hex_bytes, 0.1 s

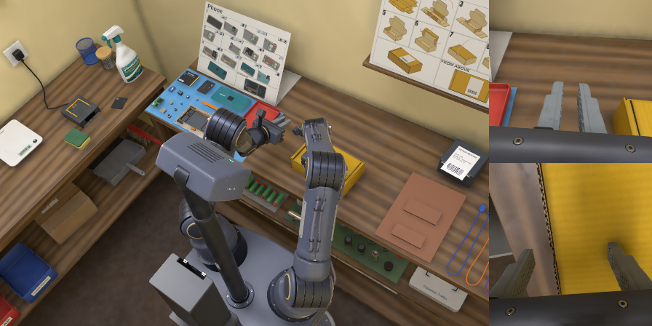R 36 1437 957, 1 100 1, 68 -2 74, 78. L -65 1385 1138, 61 40 68, 75 -1 -66, 15. Base. Camera 1511, -12 81 57, 99 15 0

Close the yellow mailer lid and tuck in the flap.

7E381C7707F880E800A837FF7FF805800800800DD5800800800
